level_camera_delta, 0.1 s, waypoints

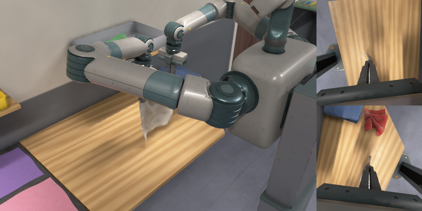R 58 746 1299, -5 100 2, 83 5 -55, 4. L -70 746 1157, -3 100 4, -72 -5 69, 4. Base. Camera 1015, 0 56 83, 100 0 0

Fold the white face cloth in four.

R480489496500505500496 L477489497500499500496 B499500500
